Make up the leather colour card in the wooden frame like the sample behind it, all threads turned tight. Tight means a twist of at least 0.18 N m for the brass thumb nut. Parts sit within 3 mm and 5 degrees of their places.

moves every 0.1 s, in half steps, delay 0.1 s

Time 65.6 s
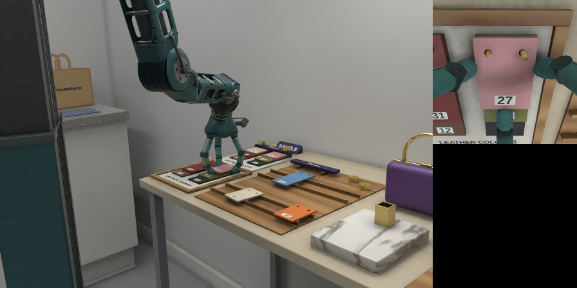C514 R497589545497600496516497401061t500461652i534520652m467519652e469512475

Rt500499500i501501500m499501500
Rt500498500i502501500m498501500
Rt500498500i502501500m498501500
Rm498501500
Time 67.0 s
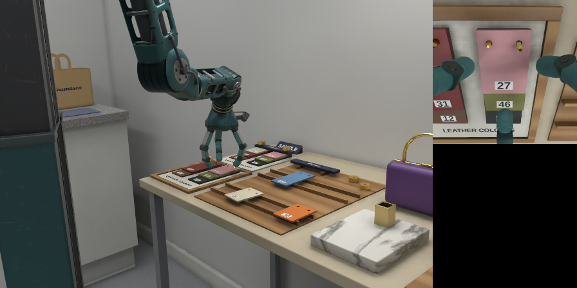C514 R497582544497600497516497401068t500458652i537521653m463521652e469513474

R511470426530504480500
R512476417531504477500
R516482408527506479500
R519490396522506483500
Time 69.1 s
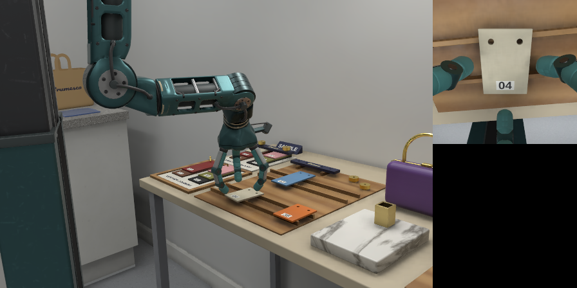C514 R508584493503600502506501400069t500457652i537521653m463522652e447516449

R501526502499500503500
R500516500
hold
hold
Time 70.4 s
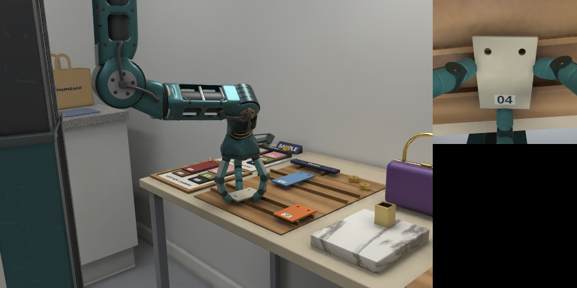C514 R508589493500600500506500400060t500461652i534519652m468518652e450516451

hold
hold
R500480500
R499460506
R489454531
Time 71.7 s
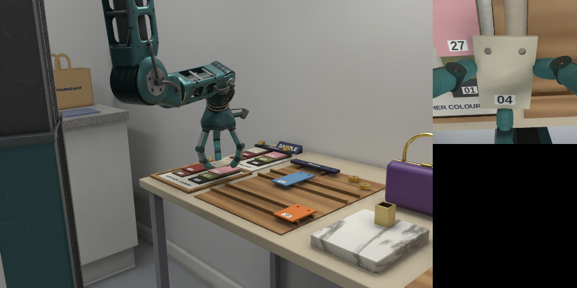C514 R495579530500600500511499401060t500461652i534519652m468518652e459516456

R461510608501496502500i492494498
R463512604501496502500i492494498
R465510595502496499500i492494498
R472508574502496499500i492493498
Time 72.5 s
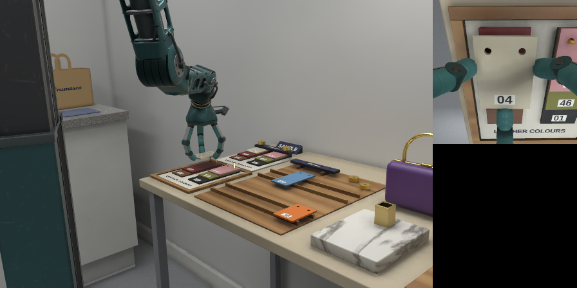C514 R483582561501600499515499401060t500461652i534519652m468518652e466511483

R502500499501500502500i492493498
Ri492493498
Ri493493498
Ri493493498
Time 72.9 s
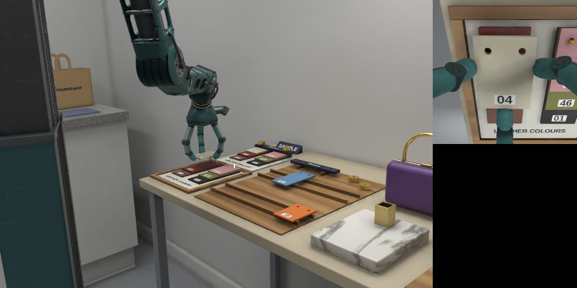C514 R483582561500600500515500401060t500461652i534519652m468518652e466511482

R500504500504500499500i493493498
R502510499506500498500i493493498
R501512497i493493498m506496499
R499510498i493493498
R500510500i493493498
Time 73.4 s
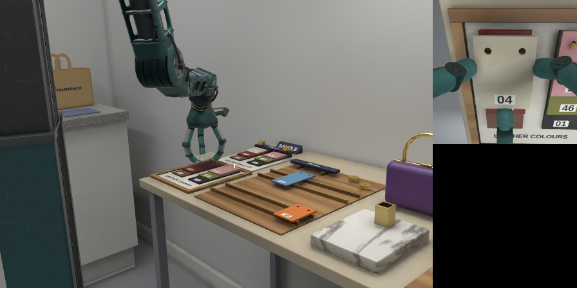C514 R484584561501600503515503401060t500461652i534519652m468518652e466511481

R500510500i493493498
Ri493493498
Ri493493498
Ri493493498
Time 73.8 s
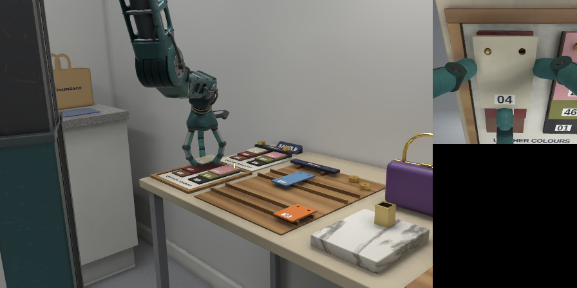C514 R483586561500600503515502401060t500461652i534519652m468518652e466511482

Rt500507498i493493498
R500502500i493493498m506496498
R501508502499500503500i493493498
R501512502499500506500i493493498
R503512501496500508500i493492498
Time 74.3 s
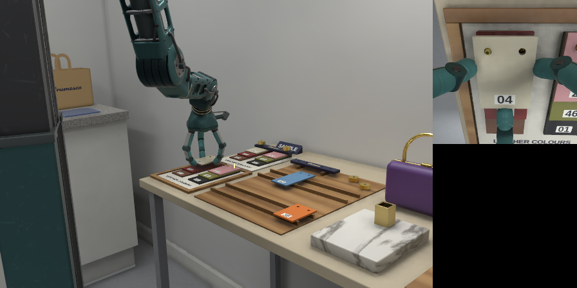C514 R483587561499600502515502401060t500461652i534519652m468518652e466511482

R503510501494500509500t500505499i494494499m504497499
R501506502t500502500i498498500m501499500
Rt500499500i501500500m499500500
Rt500499500
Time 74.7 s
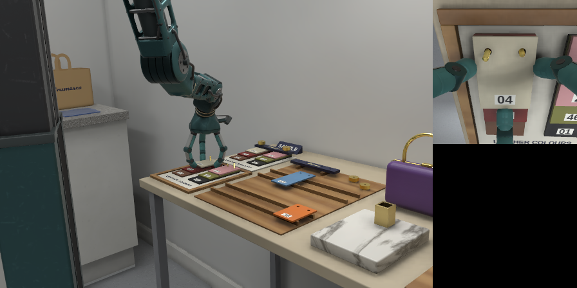C514 R484589561494600499515500401061t500461652i534520653m467519652e468509486

Rt500498500i501501500m499501500
Rt500498500i501501500m498501500
hold
hold
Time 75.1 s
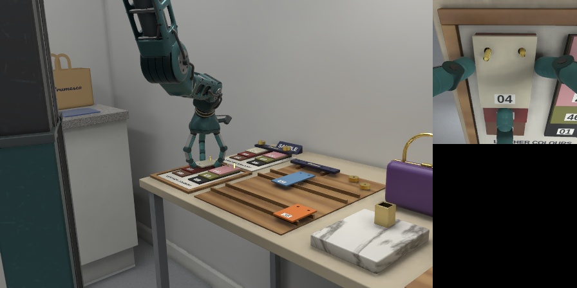C514 R483589561495600499515500401065t500458652i536521653m466520652e468509486

hold
Rm499501500
Rt500501500
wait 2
R502474499
R506450498502500499500t500502500i497499500m501499500
R529444490512500492500t500508500i493496500m504498500
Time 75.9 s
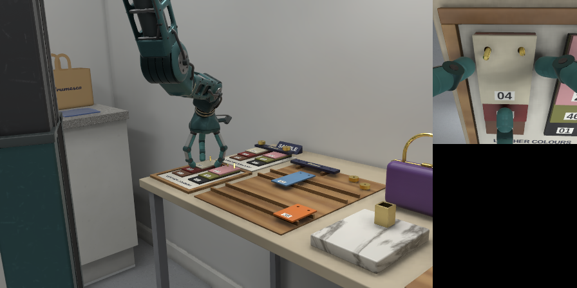C514 R483587561495600499515500401066t500459652i536521653m465520652e468509485

R553454479522500483500t500505500i496497500
R568462472529502478500t500505500i495497500m504498500
R572466471531502477500t500504500i496498500m504498500
R577472471532500476500
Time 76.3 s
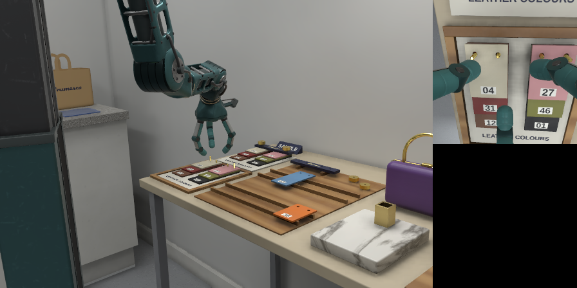C514 R493577558505599513515512402055t500465652i531518653m469518652e466513474

R582474472529500476500t500501500i499499500m500500501
R590480469525502476500t500504499i495497498m504497499
R600486467522502478500t500501500i499500500m501499500
R607496465514502481500t500502500i497499500m503499500
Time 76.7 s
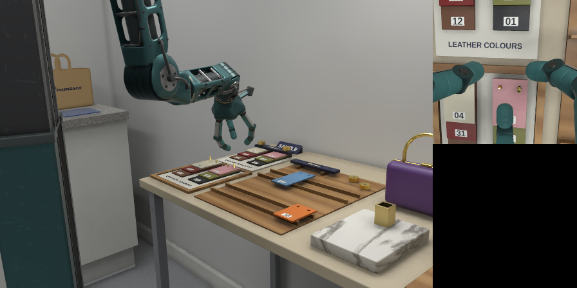C514 R511571553521592533518530406047t500469652i527516652m471517652e464515463

R607504465506502484500t500499501i501501501m500500501
R605512466501502487500
R606518468496502491500t500499500
R602522468491502494500
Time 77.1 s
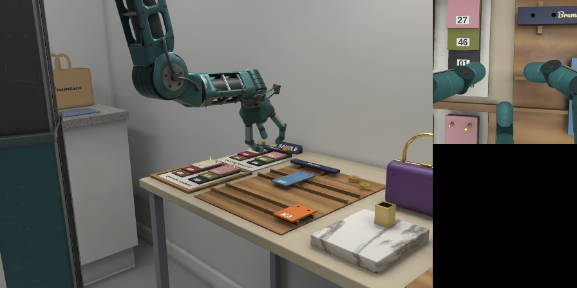C514 R533571545531587539521534408045t500469653i526515652m473516653e469515464

R592524472488504496500
R572520478488504496500
R549514484491502497500
R525506491
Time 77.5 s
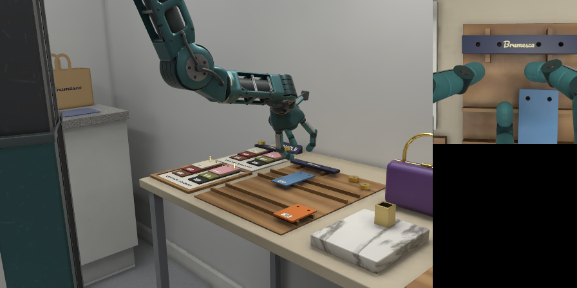C514 R552576539535588533520527406046t500469652i527515653m473516653e482511470

hold
hold
hold
hold
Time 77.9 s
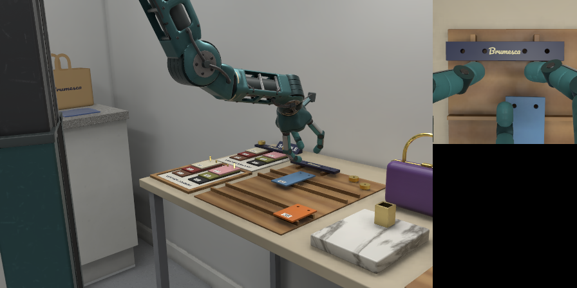C514 R555577538536588531520525405046t500469652i527515653m473516653e485510471

hold
Re497508499
hold
Re495520496
Re493526497
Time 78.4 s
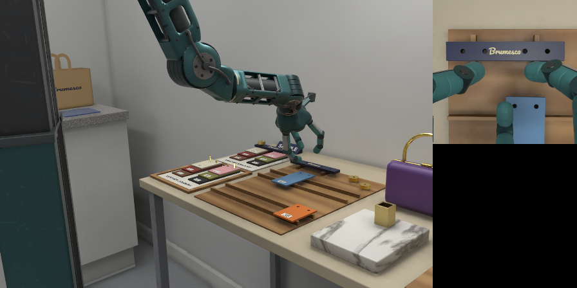C514 R555577538536588531520525405046t500469652i527515653m473516653e484511471

R500500500e492532496
Re495530496
Re495534496
R500498500e495538496
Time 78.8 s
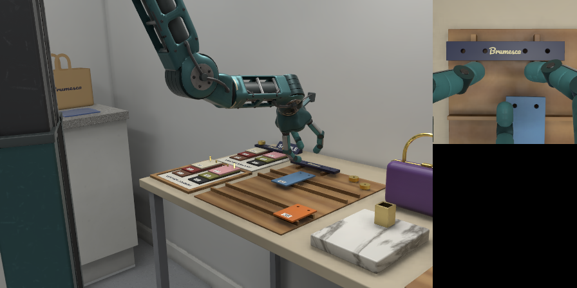C514 R555577538536588531520525405046t500469652i527515653m473516653e483517470

Re495542496
Re496542498
Re499542498
Re500542500
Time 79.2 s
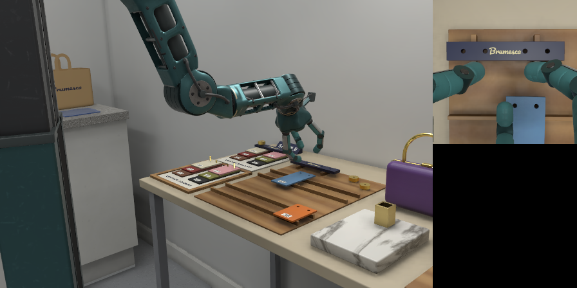C514 R555576538536588531520525405046t500469652i527515653m473516653e482525469

Re500542500
Re501542502
Re504542502
Re505542504
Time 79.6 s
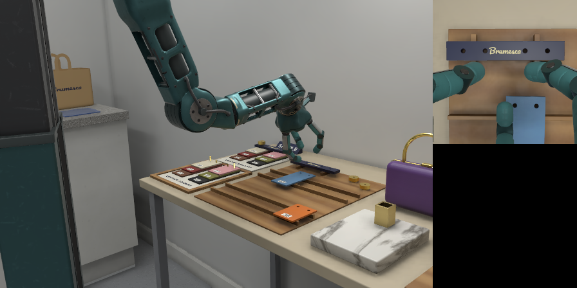C514 R555576538536588531520525405046t500469652i527515653m473516653e482534469

Re505540504
Re507538503
Re508538504
Re509538506
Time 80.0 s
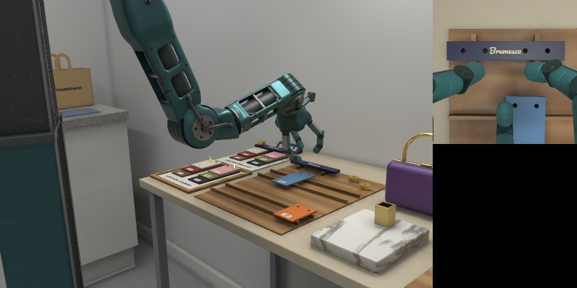C514 R555576538536588531520525405046t500469652i527515653m473516653e483542470

Re509538506
Re510538508
R500502500e510536508
Re509528506
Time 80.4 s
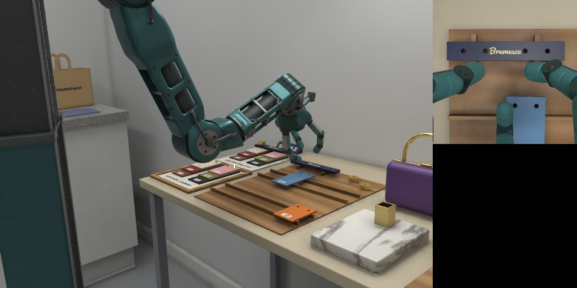C514 R555576538536588531520525405046t500469652i527515653m473516653e485550471

Re508520504
hold
Re504512502
R500502500
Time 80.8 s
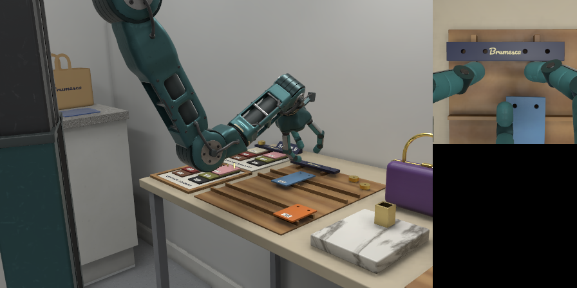C514 R555576538536588531520525405046t500469652i527515653m473516653e486555472

hold
hold
hold
R506502506494500506500
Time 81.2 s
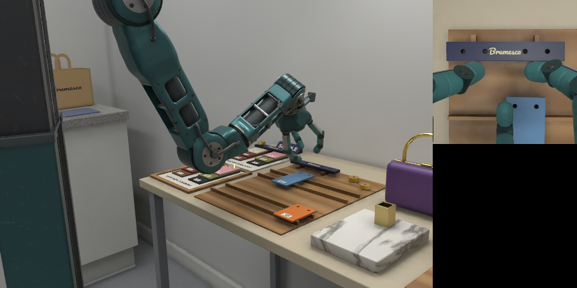C514 R555576538536588531520525405046t500469652i527515653m473516653e487556472

R513506513488500515500
R523508521481500522500
R528510524477500527500
R531508525474500529500
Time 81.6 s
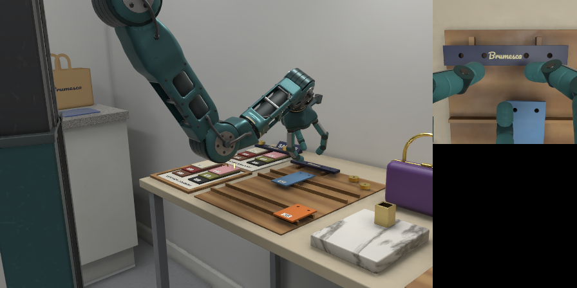C514 R558578541525594522517518403046t500469652i527515653m473516653e493552477

R531510525474500529500
R528510524477500527500
R523514521479500523500
R513526513487500516500
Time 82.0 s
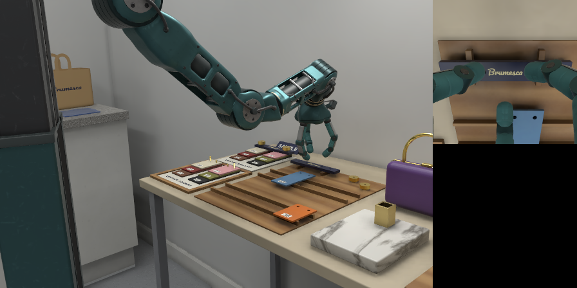C514 R564580546505600504515503401046t500469652i527515653m473516653e509537488

R503538505
R499540498
R499534498
R500520500
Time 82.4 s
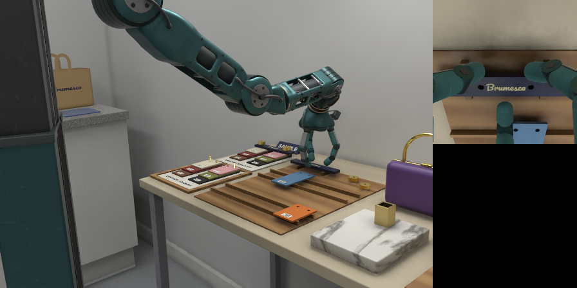C514 R565587547500600500515500401046t500469652i527515653m473516653e513530492

R500508500
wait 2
Rt500502500i497499500m503498500
Rt500508500i493496500m508495500
Rt500507500i495497500m505497500
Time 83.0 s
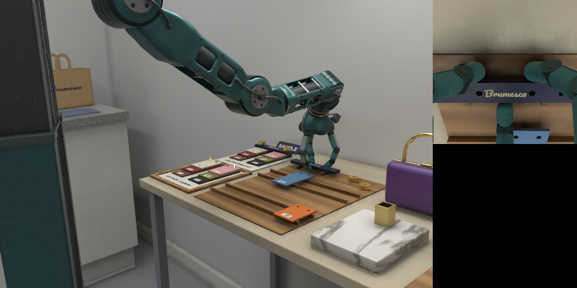C514 R565589546500600500515500401045t500469652i526515653m473516653e513530492

Rt500504499i494497498m506497498
Rt500503498i493496497m507496496
Ri494497497
Rt500505499i493496498m509495497
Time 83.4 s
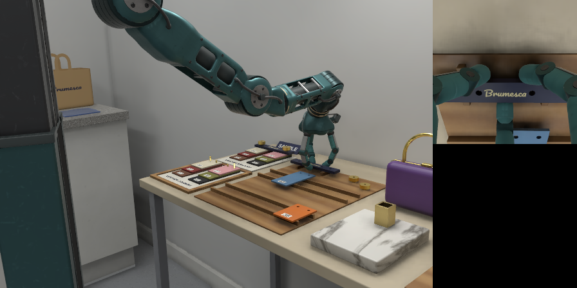C514 R565589546500600500515500401034t500475652i521512652m477513653e513530492

Rt500505499i493496498
hold
R500496500
R500482500
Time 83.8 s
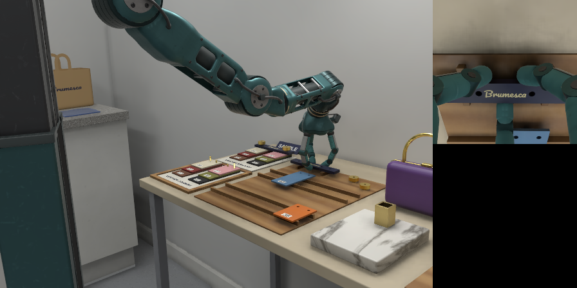C514 R565589546500600500515500401032t500477652i520511652m477514653e513530492

R496464501
R470456506
R441458513
R416472518
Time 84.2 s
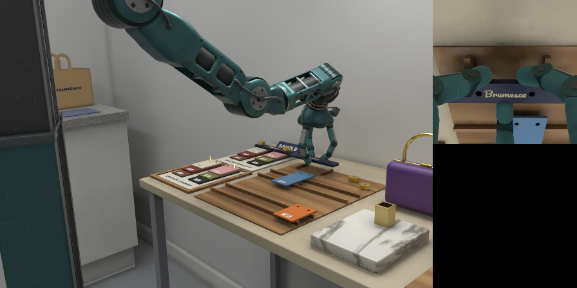C514 R563583547500600500515500401032t500477652i519511652m476514653e512532492

R401484520
R392494522
R392494522
R393498520
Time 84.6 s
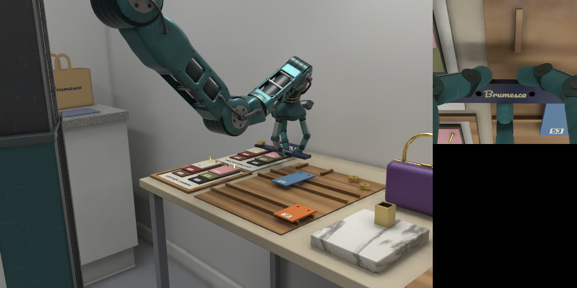C514 R543579551500600500515500401032t500477652i519511652m476514653e499542492

R393504520
R393508520
R395510522
R399512522
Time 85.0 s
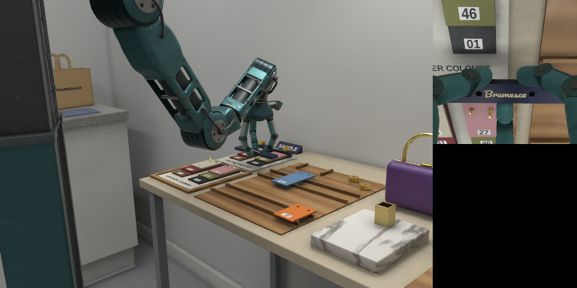C514 R521579555500600500515500401032t500477652i519511652m476514653e486549491

R407512519
R425510514
R449508510500498500500
R474504505
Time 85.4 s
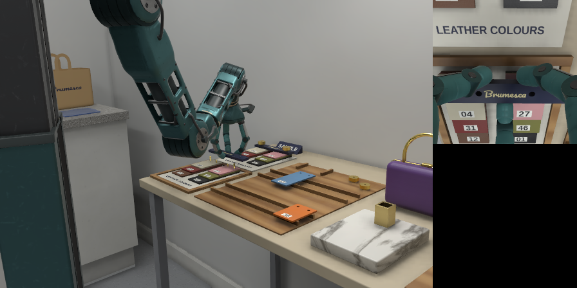C514 R501582559500600500515500401032t500477652i519511652m476514653e476553490

hold
hold
hold
R503506501
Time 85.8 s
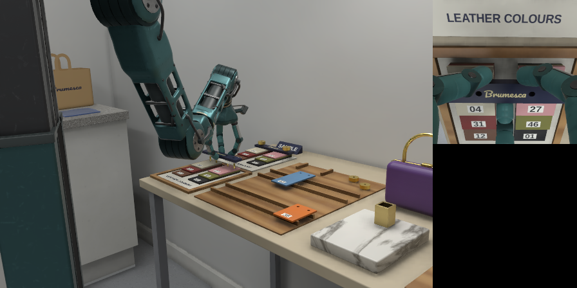C514 R498582560500600500516500401032t500477652i519511652m476514653e475554489

R503510501
R500512500498498501500
R500510500
R500508500500500500500
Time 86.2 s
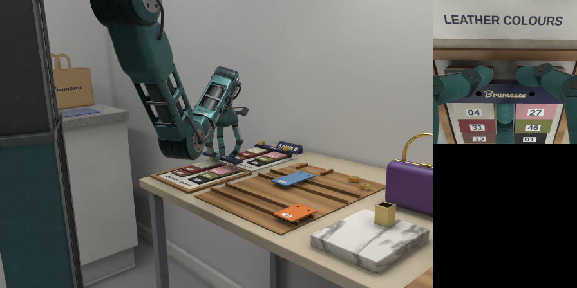C514 R498584560500600500516500401032t500477652i519511652m476514653e475554489

R500508500
R500506500
hold
hold
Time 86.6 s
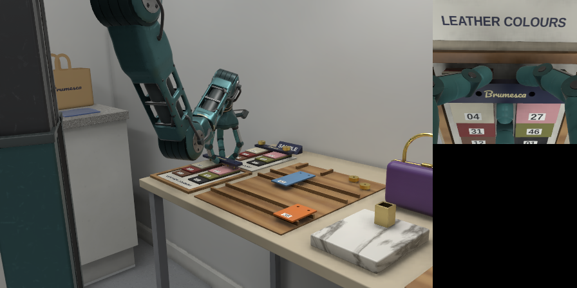C514 R498586560500600500516500401032t500477652i519511652m476514653e474554489

hold
R499508498
R499514498
R499512498t500501499i497499498m507496497
Rt500497500i502501500m502499499
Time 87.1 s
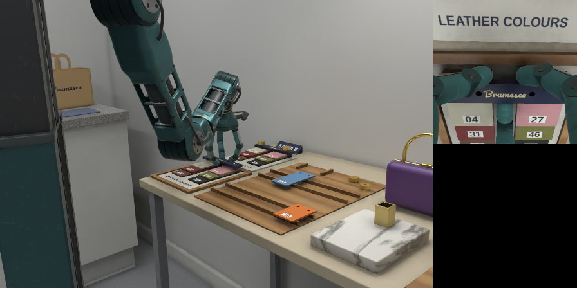C514 R498587560500600500516500401032t500477652i519511652m476514653e474554488

Rt500495501i505503501m499501500
Rt500495501i505503501
Rt500496501i505503501
Rt500499500i502501500m500500499
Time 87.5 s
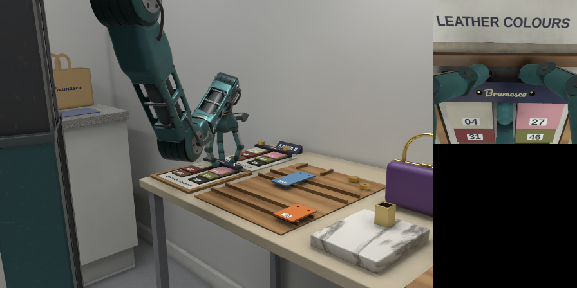C514 R498588560500600500516500401039t500472652i523513652m475514653e474555488

hold
hold
hold
R500476500
R503452498502500499500t500501500i499499500m501499500
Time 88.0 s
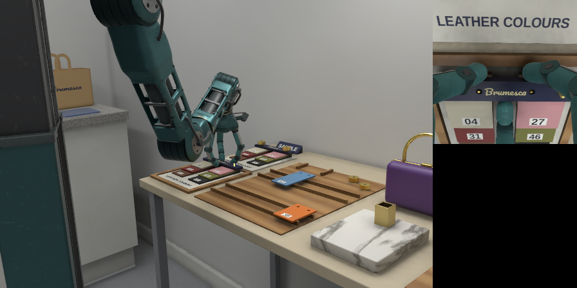C514 R498587560500600499516500401041t500471652i525514652m475514652e474555488

R523444487511504491500t500503499i496498499m504498499
R543454474518508483500t500501500i499499500m501499500
R555466463524510479500t500503499i497498499m503499499
R559474463528510477500t500500501i501500501m499501501
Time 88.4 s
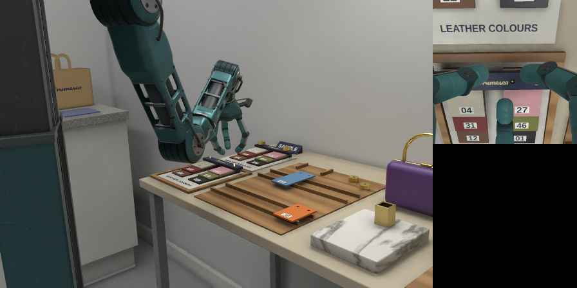C514 R505577557508599509513508401036t500473652i523513652m477513652e475555487

R561478462528510477500
R562478463528512477500
R565480461528512477500
R570484458527512479500
